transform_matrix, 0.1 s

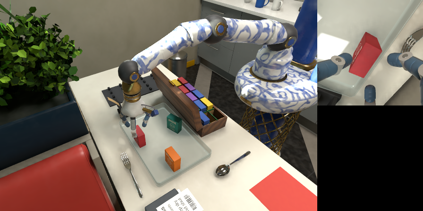R 712 -87 100, 5 0 -100, 100 0 5, 57, tips 0 -37 146, 31 18 147, -32 18 146. Base. Camera 884 426 674, -36 -66 -66, -86 51 -4
matrix: -0.001 0.999 0.052 0.712 1.000 0.001 0.003 -0.087 0.003 0.052 -0.999 0.100; gripper: 0.057; thumb: 0.000 -0.037 0.146; index: 0.031 0.018 0.147; middle: -0.032 0.018 0.146
base: 0.000 0.000 0.000

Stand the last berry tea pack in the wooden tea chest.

matrix: -0.001 0.999 0.053 0.712 1.000 0.001 0.003 -0.088 0.003 0.053 -0.999 0.087; gripper: 0.052; thumb: 0.000 -0.034 0.146; index: 0.027 0.016 0.146; middle: -0.029 0.016 0.146
